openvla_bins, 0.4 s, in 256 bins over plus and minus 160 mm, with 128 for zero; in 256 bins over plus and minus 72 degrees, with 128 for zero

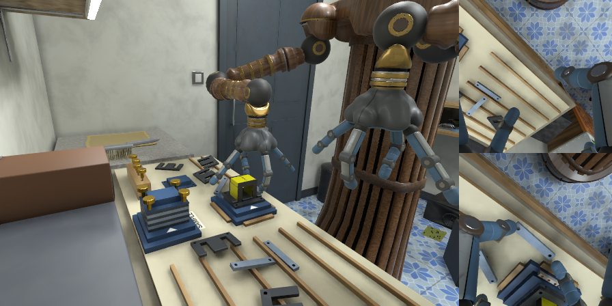R 82 88 860, -1 95 30, 39 28 -88, 88, tips 0 -53 179, 146 0 158, 0 54 179, -145 0 159. L 293 48 544, -2 95 31, 87 -13 47, 88, tips 0 54 179, 146 0 157, 0 -54 179, -146 0 158. Camera 391, 2 -95 -31

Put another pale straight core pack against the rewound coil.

128 133 129 128 128 129 109 128 130 128 128 128 128 128 125 128 128 128 128 128 128 128 128 128 128 115 128 128 128 128 128 128 128 128 128 128 128 128
